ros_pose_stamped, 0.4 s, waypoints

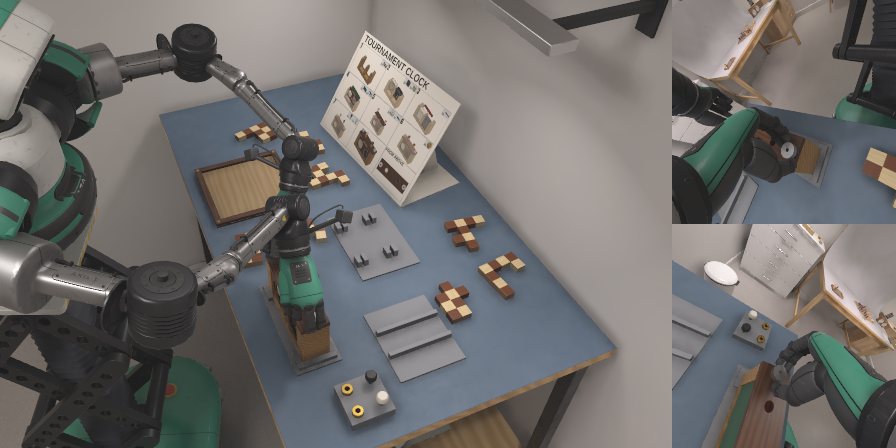R 511 -129 134, 0 1 -100, 19 -98 -1, 24, tips 14 25 125, 24 65 126, 6 62 126, -10 43 56, -22 42 51. L 449 50 137, 0 0 -100, 36 93 0, 24, tips 15 -25 124, 24 -65 125, 7 -64 125, -11 -43 56, -22 -42 51. Base. Camera 520 -858 1096, 4 71 -70, 100 -5 0
right_pose: {position: {x: 0.5109, y: -0.1288, z: 0.1340}, orientation: {x: -0.995, y: -0.095, z: -0.001, w: 0.003}}
right_gripper: {position: 0.0236}
right_thumb: {thumb_x: 0.0140, thumb_y: 0.0248, thumb_z: 0.1247}
right_index: {index_x: 0.0239, index_y: 0.0648, index_z: 0.1260}
right_middle: {middle_x: 0.0062, middle_y: 0.0619, middle_z: 0.1257}
right_ring: {ring_x: -0.0101, ring_y: 0.0434, ring_z: 0.0556}
right_little: {little_x: -0.0221, little_y: 0.0416, little_z: 0.0506}
left_pose: {position: {x: 0.4486, y: 0.0498, z: 0.1366}, orientation: {x: -0.184, y: -0.983, z: -0.001, w: 0.002}}
left_gripper: {position: 0.0242}
left_thumb: {thumb_x: 0.0148, thumb_y: -0.0249, thumb_z: 0.1244}
left_index: {index_x: 0.0238, index_y: -0.0647, index_z: 0.1254}
left_middle: {middle_x: 0.0066, middle_y: -0.0635, middle_z: 0.1254}
left_ring: {ring_x: -0.0105, ring_y: -0.0431, ring_z: 0.0555}
left_little: {little_x: -0.0222, little_y: -0.0418, little_z: 0.0507}
base: {forward: 0.0000, left: 0.0000, turn_left: 0.000}

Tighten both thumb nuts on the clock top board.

right_pose: {position: {x: 0.5109, y: -0.1288, z: 0.1380}, orientation: {x: -0.915, y: -0.404, z: 0.000, w: 0.003}}
right_gripper: {position: 0.0360}
right_thumb: {thumb_x: 0.0141, thumb_y: 0.0219, thumb_z: 0.1246}
right_index: {index_x: 0.0237, index_y: 0.0722, index_z: 0.1250}
right_middle: {middle_x: 0.0063, middle_y: 0.0725, middle_z: 0.1256}
right_ring: {ring_x: -0.0100, ring_y: 0.0411, ring_z: 0.0621}
right_little: {little_x: -0.0213, little_y: 0.0386, little_z: 0.0573}
left_pose: {position: {x: 0.4487, y: 0.0518, z: 0.1386}, orientation: {x: 0.122, y: -0.992, z: -0.003, w: 0.002}}
left_gripper: {position: 0.0348}
left_thumb: {thumb_x: 0.0148, thumb_y: -0.0211, thumb_z: 0.1244}
left_index: {index_x: 0.0238, index_y: -0.0710, index_z: 0.1254}
left_middle: {middle_x: 0.0066, middle_y: -0.0717, middle_z: 0.1255}
left_ring: {ring_x: -0.0101, ring_y: -0.0404, ring_z: 0.0631}
left_little: {little_x: -0.0210, little_y: -0.0395, little_z: 0.0571}
base: {forward: -0.0001, left: 0.0005, turn_left: -0.001}
